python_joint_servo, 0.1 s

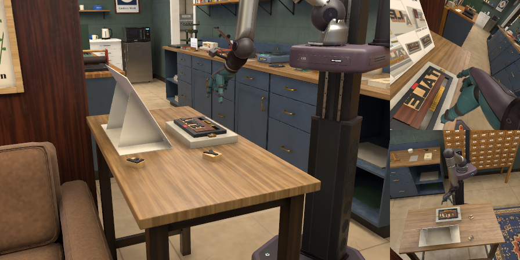R joints 56 48 12 127 61 -43 5, 279 -339 147, 21 -10 -97, -41 -91 0, 72, tips 15 -12 123, 15 106 123, 7 43 74, -10 40 66, -21 39 60. Torso joints 898. Base. Camera 1379 609 450, -69 -66 -29, -69 72 -1
arm.servo_j([0.985, 0.833, 0.212, 2.209, 1.063, -0.748, 0.095])
arm.gripper.move(0.072)
arm.move_thumb(0.015, -0.012, 0.123)
arm.move_index(0.015, 0.106, 0.123)
arm.move_middle(0.007, 0.043, 0.074)
arm.move_ring(-0.010, 0.040, 0.066)
arm.move_little(-0.021, 0.039, 0.060)
torso.move(0.898)
base.move(0.000, 0.000, 0.000)

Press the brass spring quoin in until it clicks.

finish()
